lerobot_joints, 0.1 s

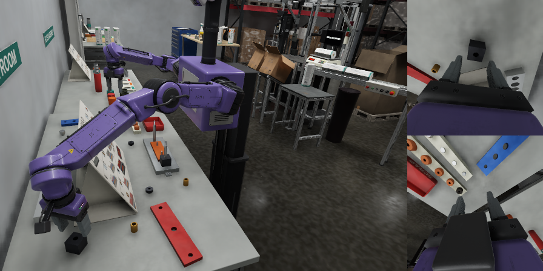R joints 151 99 41 112 -46 -129 3, 399 -470 179, 0 0 -100, 87 -50 0, 54. L joints 108 18 -14 44 41 -87 -126, 600 438 72, -11 -17 -98, 83 -55 0, 58. Torso joints 780. Base. Camera 519 1045 635, -37 -82 -44, -92 38 8
{"right_j1.pos": 150.8, "right_j2.pos": 98.6, "right_j3.pos": 40.6, "right_j4.pos": 111.9, "right_j5.pos": -46.2, "right_j6.pos": -129.5, "right_j7.pos": 3.3, "right_grip.pos": 57, "left_j1.pos": 107.7, "left_j2.pos": 18.0, "left_j3.pos": -14.1, "left_j4.pos": 44.1, "left_j5.pos": 40.5, "left_j6.pos": -86.6, "left_j7.pos": -126.2, "left_grip.pos": 62, "t1.pos": 780.3, "forward.pos": 0.0, "left.pos": 0.0, "turn_left.pos": 0.0}

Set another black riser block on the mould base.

{"right_j1.pos": 150.8, "right_j2.pos": 98.6, "right_j3.pos": 40.6, "right_j4.pos": 111.9, "right_j5.pos": -46.2, "right_j6.pos": -129.5, "right_j7.pos": 3.3, "right_grip.pos": 57, "left_j1.pos": 106.7, "left_j2.pos": 18.1, "left_j3.pos": -13.9, "left_j4.pos": 43.5, "left_j5.pos": 40.6, "left_j6.pos": -86.2, "left_j7.pos": -126.4, "left_grip.pos": 62, "t1.pos": 780.3, "forward.pos": 0.0, "left.pos": 0.0, "turn_left.pos": 0.0}
